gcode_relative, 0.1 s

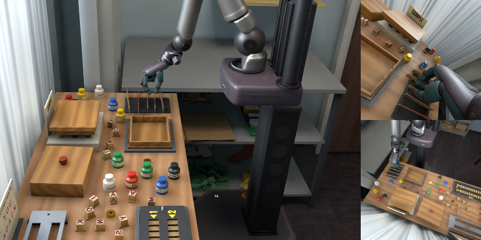R 416 -84 899, 0 0 -100, 100 0 0, 11, tips 15 34 125, 24 59 126, 6 60 126, -10 40 66, -21 39 60. Base. Camera 465 1538 1693, -9 -86 -50, -100 8 5

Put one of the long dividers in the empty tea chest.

G91 G1 X8.8 Y-12.6 Z2.1 A0.3 B-0.7 C0.0 S10.8
